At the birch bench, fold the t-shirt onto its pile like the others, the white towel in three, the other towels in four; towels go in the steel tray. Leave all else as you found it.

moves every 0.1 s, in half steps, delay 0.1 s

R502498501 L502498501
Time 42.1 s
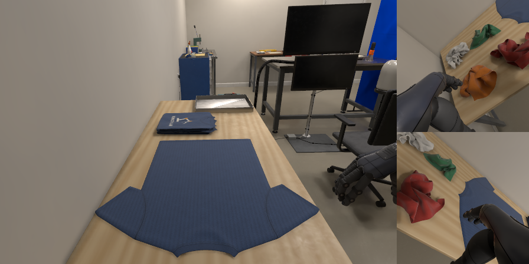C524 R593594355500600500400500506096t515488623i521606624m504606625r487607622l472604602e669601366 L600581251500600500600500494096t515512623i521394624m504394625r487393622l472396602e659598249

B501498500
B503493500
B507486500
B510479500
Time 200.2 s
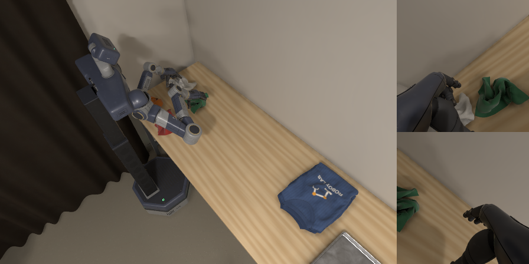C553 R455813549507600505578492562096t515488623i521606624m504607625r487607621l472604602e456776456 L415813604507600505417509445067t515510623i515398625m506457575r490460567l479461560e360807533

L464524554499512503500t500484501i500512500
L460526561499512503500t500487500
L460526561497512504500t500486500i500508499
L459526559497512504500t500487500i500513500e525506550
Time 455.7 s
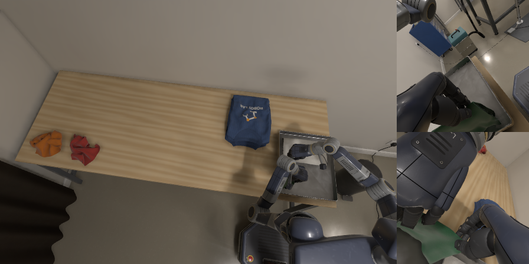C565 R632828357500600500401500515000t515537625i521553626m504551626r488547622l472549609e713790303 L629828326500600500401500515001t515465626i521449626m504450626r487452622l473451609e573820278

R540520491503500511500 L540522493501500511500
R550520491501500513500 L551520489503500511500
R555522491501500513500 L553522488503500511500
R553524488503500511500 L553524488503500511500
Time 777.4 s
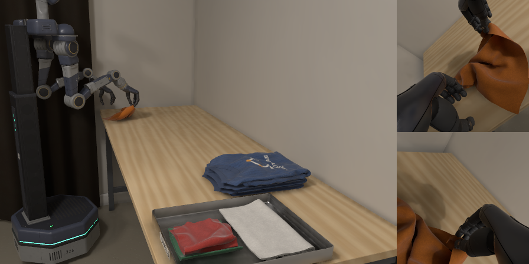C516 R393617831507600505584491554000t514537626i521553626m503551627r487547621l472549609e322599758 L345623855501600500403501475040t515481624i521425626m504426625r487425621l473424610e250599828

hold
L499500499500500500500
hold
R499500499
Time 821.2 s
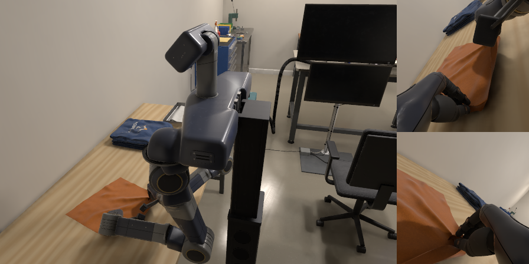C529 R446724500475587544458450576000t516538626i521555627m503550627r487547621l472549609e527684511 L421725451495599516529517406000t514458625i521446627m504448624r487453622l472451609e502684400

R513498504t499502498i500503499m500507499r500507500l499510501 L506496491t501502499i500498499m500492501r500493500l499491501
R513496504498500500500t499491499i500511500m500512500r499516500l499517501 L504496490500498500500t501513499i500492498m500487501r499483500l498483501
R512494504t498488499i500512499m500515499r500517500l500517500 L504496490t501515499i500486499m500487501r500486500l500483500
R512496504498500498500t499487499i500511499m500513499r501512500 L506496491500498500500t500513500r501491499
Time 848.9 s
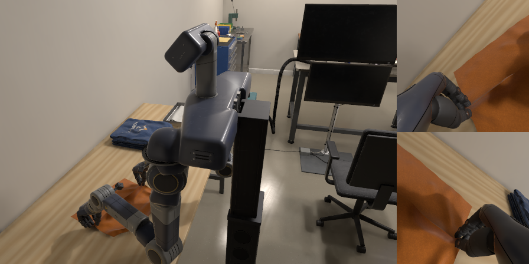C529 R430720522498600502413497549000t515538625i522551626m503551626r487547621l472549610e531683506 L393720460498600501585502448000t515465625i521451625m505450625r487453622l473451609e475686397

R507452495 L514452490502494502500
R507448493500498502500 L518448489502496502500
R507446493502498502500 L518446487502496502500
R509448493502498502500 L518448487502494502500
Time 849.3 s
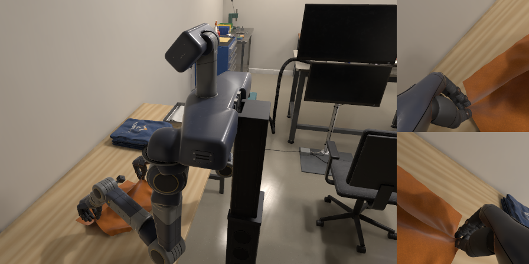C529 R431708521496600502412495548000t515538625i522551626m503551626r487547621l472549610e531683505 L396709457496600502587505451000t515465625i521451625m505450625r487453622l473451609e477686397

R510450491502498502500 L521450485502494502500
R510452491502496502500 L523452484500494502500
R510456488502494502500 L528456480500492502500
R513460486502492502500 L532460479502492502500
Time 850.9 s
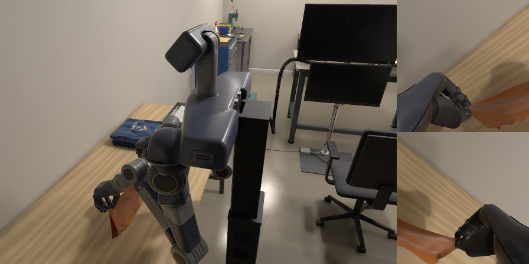C529 R439680511489599503404488527000t515538625i522551626m503551626r487547621l472549610e528684504 L419681441488599503596512473000t515465625i521451625m505450625r487453622l473451609e494685395

hold
hold
hold
hold
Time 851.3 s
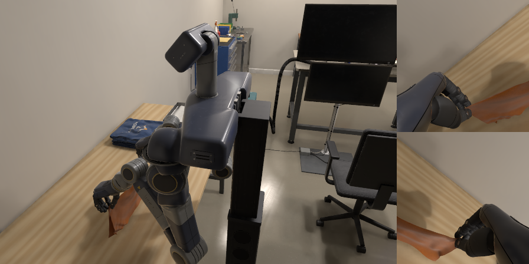C529 R439681511489599503404488527000t515538625i522551626m503551626r487547621l472549610e528684504 L419681441488599503596512473000t515465625i521451625m505450625r487453622l473451609e494685395

hold
hold
hold
hold
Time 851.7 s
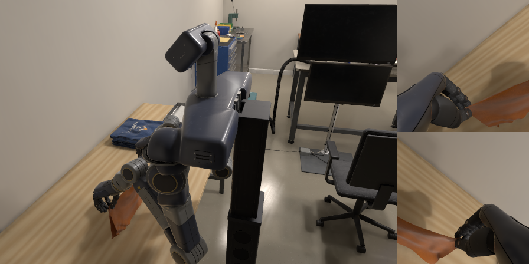C529 R439681511489599503404488527000t515538625i522551626m503551626r487547621l472549610e528684504 L419681441488599503596512473000t515465625i521451625m505450625r487453622l473451609e494685395

hold
hold
hold
hold
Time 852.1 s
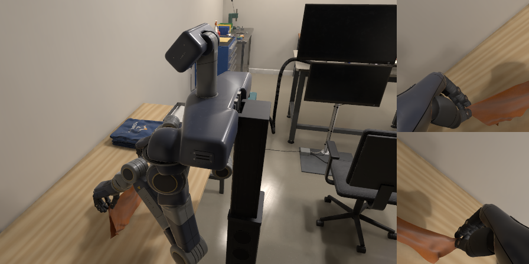C529 R439681511489599503404488527000t515538625i522551626m503551626r487547621l472549610e528684504 L419681441488599503596512473000t515465625i521451625m505450625r487453622l473451609e494685395

hold
hold
hold
hold
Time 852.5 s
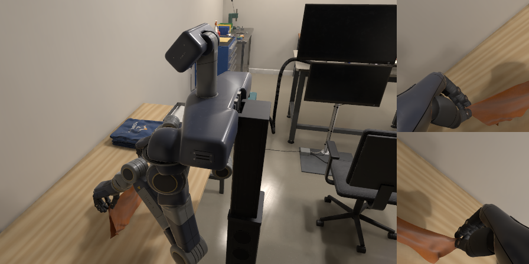C529 R439681511489599503404488527000t515538625i522551626m503551626r487547621l472549610e528684504 L419681441488599503596512473000t515465625i521451625m505450625r487453622l473451609e494685395

hold
hold
hold
hold
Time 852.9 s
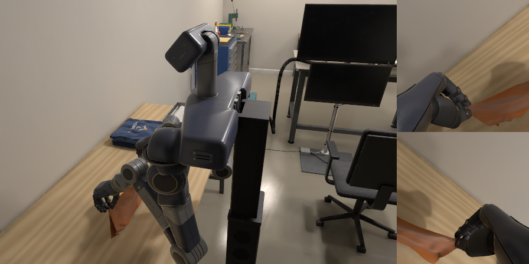C529 R439681511489599503404488527000t515538625i522551626m503551626r487547621l472549610e528684504 L419681441488599503596512473000t515465625i521451625m505450625r487453622l473451609e494685395

R519504495 L517504493500500498500
R534512490500500498500 L533510485
R534516490 L535516486500500498500
R523518494498500498500e537486520 L524518492499500496500
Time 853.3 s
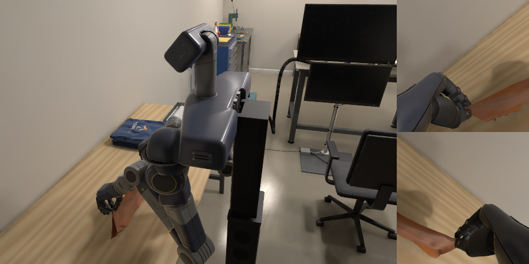C529 R444683509489599503404489527000t515538625i522551626m503551626r487547621l472549610e536682508 L424683439490599503596511473000t515465625i521451625m505450625r487453622l473451609e503683394

R504522501499500496500e511496510 L502522498499500496500
R483524503499500494500e488506498 L485526504499500494500
R470524507497500493500e468512486 L473524506499500494500
R466524508497500493500 L466522508497500493500
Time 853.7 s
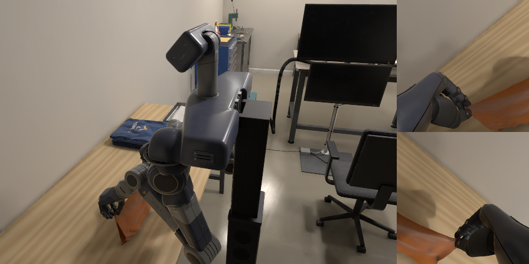C529 R442688510494600502404493527000t515538625i522551626m503551626r487547621l472549610e534682508 L422688439494600502596506473000t515465625i521451625m505450625r487453622l473451609e502684395

R462522510497500491500 L462522512497500491500
R460520511498500489500 L459522513498500489500
R455522515498500489500 L455522513498500489500
R451522514498500489500 L451524512498500489500
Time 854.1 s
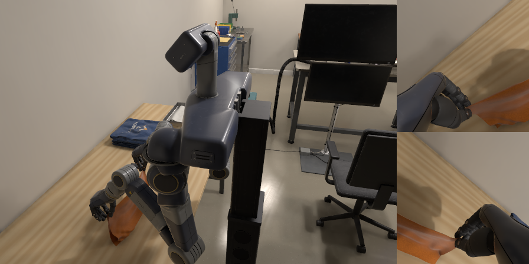C529 R433693512501600500404501527000t515538625i522551626m503551626r487547621l472549610e521686502 L413693442502600500596498473000t515465625i521451625m505450625r487453622l473451609e488686396

R451524514496500489500 L451526514498500489500
R453528514496500487500 L451528514496500487500
R451532514498500488500 L451530514496500487500
R451534514498500488500 L451534514496500487500
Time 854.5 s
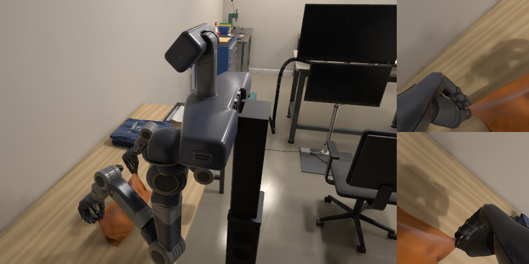C529 R422700515511599497404511527000t515538625i522551626m503550626r487547621l472549610e505686496 L402700445512599497596488473000t515465625i521451625m505450625r487453622l473451609e473686397

R451536514496500487500 L453538514496500487500
R451536514496500487500 L453538514498500488500
R453538514496500487500 L453536514498500488500e441484502
R455538513496500489500 L453536514496500487500
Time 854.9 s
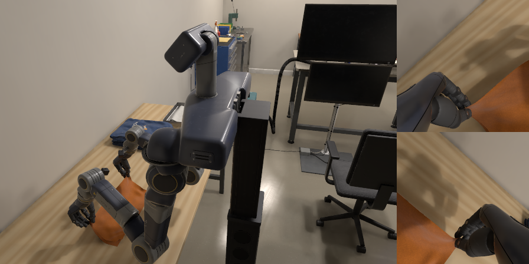C529 R411708518522597494406523526000t515538625i522551626m503550626r487547621l472549610e491684494 L391708448522597494594477474000t515465625i521451625m505450626r487453622l473451609e460683398

R455538513498500488500 L455538513496500487500
R457536513498500488500 L457538515496500487500
R460534511498500489500 L462536512496500489500
R464532510496500489500 L464532510498500489500
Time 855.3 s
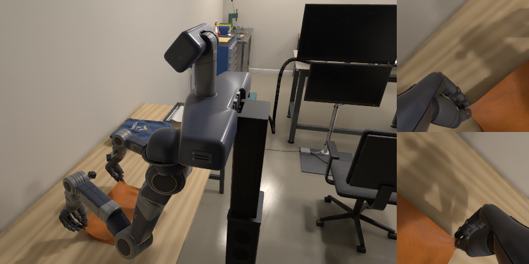C529 R401717521532594491409533525000t515538625i522551626m503550626r487547621l472549610e479679494 L382717451532594491591466475000t515465625i521451625m505450626r487453622l473451609e449678401

R468528511498500489500 L468528509497500491500
R472526509499500492500 L472526509497500491500
R474526508499500494500 L474526508499500492500
R477524506497500493500 L476524508499500494500
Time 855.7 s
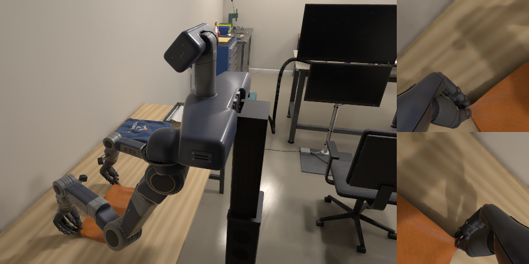C529 R395723523539592489412540524000t515538625i522551626m503550626r487547621l472549610e470674496 L375723452540591489588459475000t515465625i521451625m505450626r487453622l473451609e441673405

R485514504 L487514504
L498502502500500500500
hold
hold
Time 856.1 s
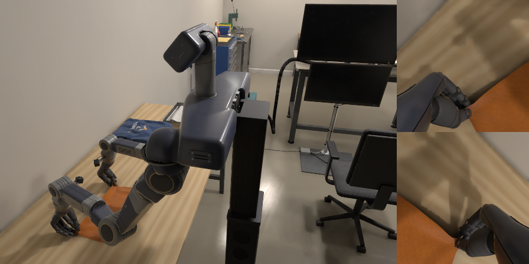C529 R392725524540591489412542524000t515538625i522551626m503550626r487547621l472549610e467673497 L373725453541590489587457475000t515465625i521451625m505450626r487453622l473451609e438672406

hold
hold
hold
hold
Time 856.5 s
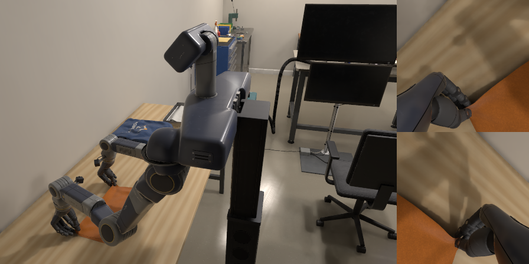C529 R392725524540591489412542524000t515538625i522551626m503550626r487547621l472549610e467673497 L373725453541591489587458475000t515465625i521451625m505450626r487453622l473451609e438672406

hold
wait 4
R502498500 L500498500
R500498502500502500500t501512496i498494498m501498499r500502501l499502500 L498498500t501488497i499504499m500501499r500497500l499497500
Rt501502498i499503500m500506499r500508501l499506500 L498496500t501496498i500495500m499494499r500489501l499490501
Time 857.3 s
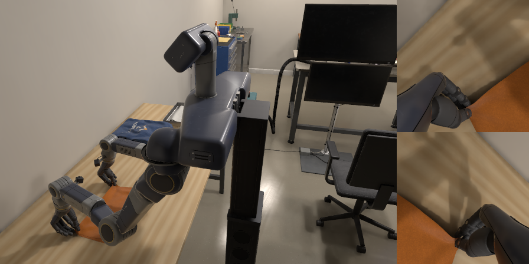C529 R392725524540591489413542525000t515538625i522551626m504550626r487547621l472549610e467673497 L373725453541591489587458475000t515465625i521451625m505449626r487453622l472451609e438671406

R500498500t501493499i499511500m500511500r500513500l499513500 Lt500504499i500487501m499489500r500486500l499484501
R500496500t501491499i500509499m500511500r500517501l500516500 L500496500t500507499i500486500m500489500l500487500
R500496500t500490500i500513499m500509500r500511500l501511500 L498496500t500508500i500488499m500490500r500493499l501494499
R500496500t500495500i500507499l501506500 L498496500500500502500i500495499m500495500r500494500l501496499
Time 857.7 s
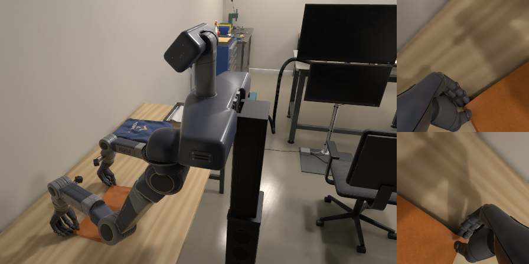C529 R392725524540591488413542525015t515531624i521560625m504562625r487564622l472565610e467672497 L372725453541591489587458475017t515470624i521437625m504437625r487439622l472436609e438671406

Ri500504500 Lt500501500i500498500m500498500r500496500
R502498500
hold
Li500501500
hold
R500498500 L500498500
R493492503 L493492503500500502500
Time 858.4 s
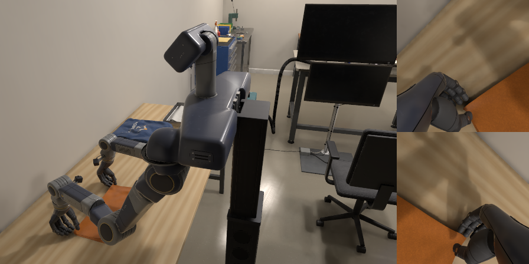C529 R392724524540591488413542525020t515529624i521564625m504564625r487565622l472567610e466672497 L372724453540591489587458475020t515471624i521436625m504435625r487435622l473433609e437671406

R485484506502500502500 L485484506501500504500
R485478504503500507500 L485476506501500506500
R491472503504500511500 L491472503503500509500
R500466500505500519500 L500464500505500517500
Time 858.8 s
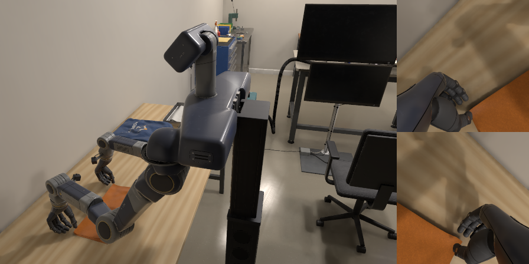C529 R388721525537592490411539525020t515529624i521564625m504564625r487565622l472567610e465671497 L368721454537592489589461475020t515471624i521436625m504435625r487435622l473433609e436670407

R507456497508500526500 L509456497508500526500
R513452496509500528500e542526479 L513452496509500530500
R515454496508500528500 L513454494508500528500
R509472497503500517500 L509472497505500517500
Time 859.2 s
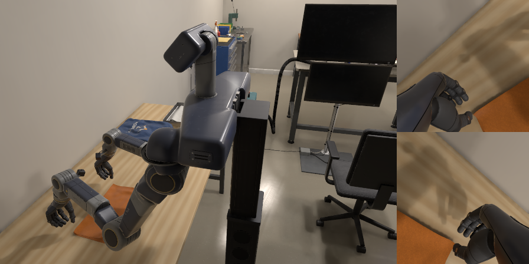C529 R389712525519598495406519527020t515529624i521564625m504564625r487565622l472567610e475677493 L369712454519598495594481474020t515471624i521436625m504435625r487435622l473433609e445676402

R502490500501500506500 L504490501
hold
L500500500
R503498496500496500500t500496500i500504500m500505500r500504500l500505500 L504498501500502500500t500505500i500495500m500495500r500495500l500495500
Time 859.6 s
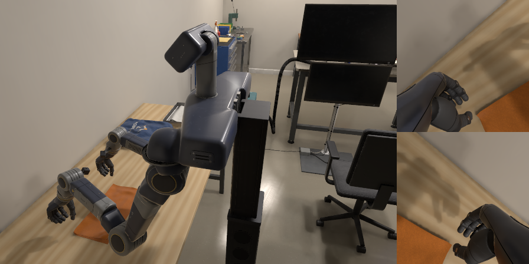C529 R389710525514599496405514527020t515529624i521564625m504564625r487565622l472567610e476678493 L369710454514599496595486473020t515471624i521436625m504435625r487435622l473433609e446677402

R504496487500486502500t500488500i500513500m500513500r500513500l501512500 L520494503502514502500t500513500i500486500m500487500r500490500l500486500
R504496478500474502500t500488500r501510500l500512500 L533492508503526505500t500516500i500484500m500486500r500484500l500486500
R502496474500468502500r500508500 L537492510503530505500i500488500m500488500r500489500
R501498472499466504500 L536494512503532505500r500492500l500495500
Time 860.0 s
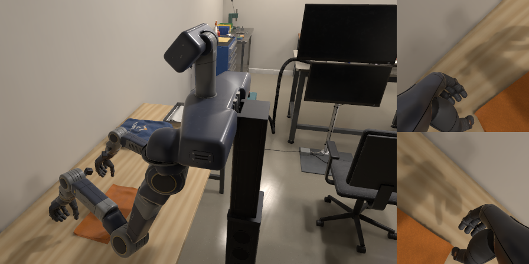C529 R389709522513599498402513514042t515518624i521576625m504576625r488575622l473578610e477678494 L374709455511599496591488461046t515484624i521422625m504423625r487423622l473420609e450679400

R500498474499466504500 L536494512503532505500r500497500l500497500
R500498474499468504500 L537492510503530505500
R500496474497468504500 L537492510503530505500
R502496474497468504500 L537492510503532505500
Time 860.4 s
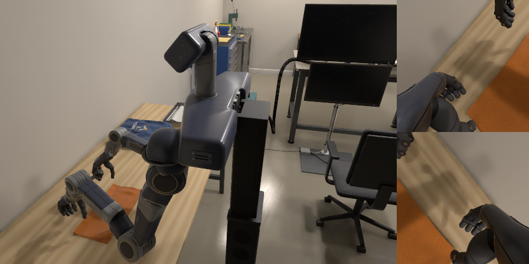C529 R389709516510599501401510489046t515516624i521577625m504577625r487577622l472579610e477679495 L381707458506600496580493440054t515487624i521419625m504419625r487418622l473417609e455681398

R502496474499468504500 L536492512504532503500
R503498472499466504500 L536492512504532503500
R501496472499466504500 L537492510505530505500
R500496474499468504500 L539494511505530505500
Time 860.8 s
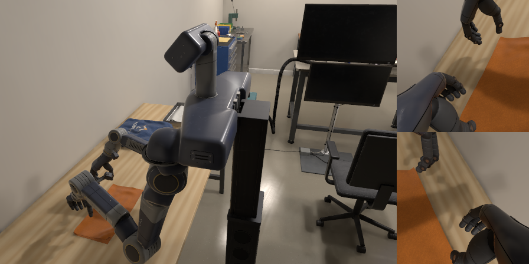C529 R389708510507600502407507464046t515516624i521577625m504577625r487577622l472579610e476678496 L388706461502600498563497422054t515487624i521419625m504418625r487418622l473417609e459683397

R500498474497468504500 L540496513503532505500
R500502474497468504500 L538498515501532506500
R500504474498468502500 L540502517499532508500
R500506474498468502500 L541504519499532508500
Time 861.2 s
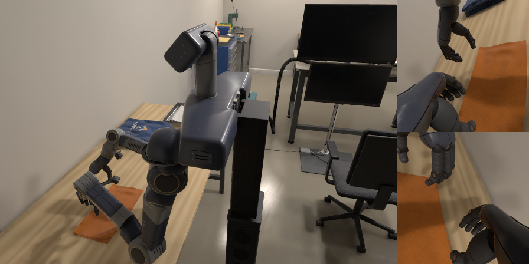C529 R388709504504600503419505442046t515516624i521577625m504577625r487577622l472579610e474677497 L396705464497600500543501410054t515487624i521419625m504418625r487418622l473417609e463684396

R500508476498468502500 L541506519498530510500
R500510476498468502500 L541508519498530510500
R498508473497470504500 L543508519498532510500
R500508474498470502500 L543506519498532510500
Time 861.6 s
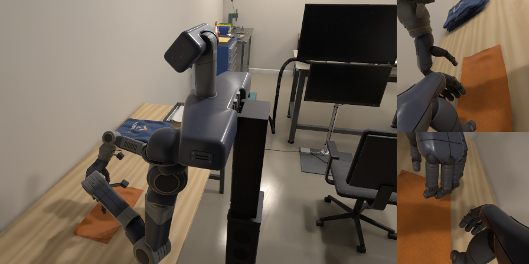C529 R388711499503600502435503424046t515516624i521577625m504577625r487577622l472579610e471676497 L405707469490599500520502402054t515487624i521419625m504418625r487418622l473417609e467685396

R500508474498468502500 L541506519498530510500
R498508473496468501500 L541506519498530510500
R500508476496468501500 L541506519498532510500
R500508476497470504500 L541508519498532510500
